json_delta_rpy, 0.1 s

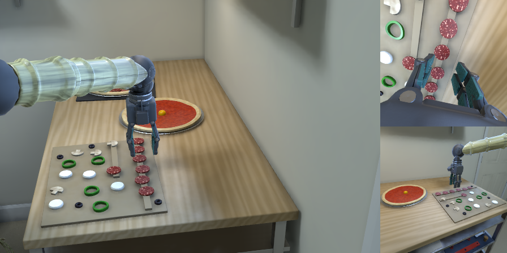R 740 -178 70, 0 0 -100, 100 0 0, 51. Camera 685 -1385 715, 14 89 -44, 99 -16 -1

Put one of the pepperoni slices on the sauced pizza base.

{"arm": {"position": {"x": -1.9, "y": -7.8, "z": -3.8}, "rotation": {"roll": -0.1, "pitch": -0.1, "yaw": -1.3}}}
